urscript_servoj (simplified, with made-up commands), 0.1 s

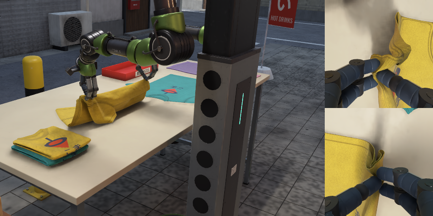R joints 2 -25 114 17 -52 158, 365 -198 134, 0 5 -100, -96 -27 -1, 0, tips 0 -5 142, 12 6 144, -12 6 144. L joints -6 -24 113 13 -51 164, 374 166 135, 0 -5 -100, 95 -31 2, 0, tips 0 6 143, 12 -7 145, -12 -7 145. Torso joints 812. Base. Camera -601 1137 603, 51 -78 -35, -83 -56 4
right: servoj([0.0315, -0.4387, 1.9972, 0.2972, -0.9009, 2.7515])
right: rq_move(255)
right: set_thumb([0.000, -0.005, 0.142])
right: set_index([0.012, 0.006, 0.144])
right: set_middle([-0.012, 0.006, 0.144])
left: servoj([-0.0966, -0.4116, 1.9798, 0.2294, -0.8815, 2.8619])
left: rq_move(255)
left: set_thumb([0.000, 0.006, 0.143])
left: set_index([0.012, -0.007, 0.145])
left: set_middle([-0.012, -0.007, 0.145])
set_torso([0.812])
set_base([0.000, 0.000, 0.0000])

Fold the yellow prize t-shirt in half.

right: servoj([0.0284, -0.4829, 1.9744, 0.3013, -0.8308, 2.7479])
right: set_thumb([0.000, 0.008, 0.134])
right: set_index([0.012, -0.004, 0.139])
right: set_middle([-0.012, -0.004, 0.139])
left: servoj([-0.1068, -0.4528, 1.9568, 0.2273, -0.8154, 2.8659])
left: set_thumb([0.000, -0.009, 0.135])
left: set_index([0.012, 0.006, 0.138])
left: set_middle([-0.012, 0.006, 0.139])
